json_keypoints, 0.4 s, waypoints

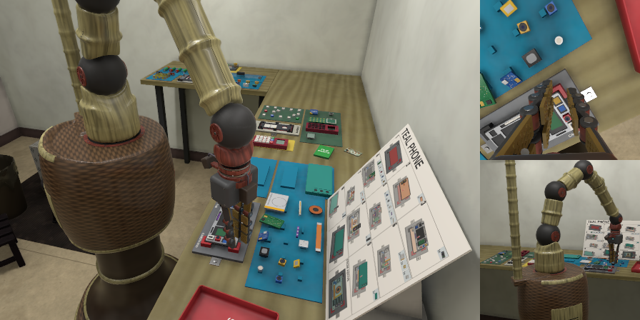R 192 -516 57, 4 2 -100, -95 -32 -5, 20. Camera -65 -991 577, 42 75 -51, 88 -48 2
{"arm": {"points": [186.5, -518.9, 177.2, 210.6, -510.0, 58.2, 172.6, -522.7, 56.3]}}

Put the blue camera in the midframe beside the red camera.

{"arm": {"points": [211.4, -568.7, 176.8, 234.5, -572.1, 57.4, 195.0, -565.6, 56.3]}}
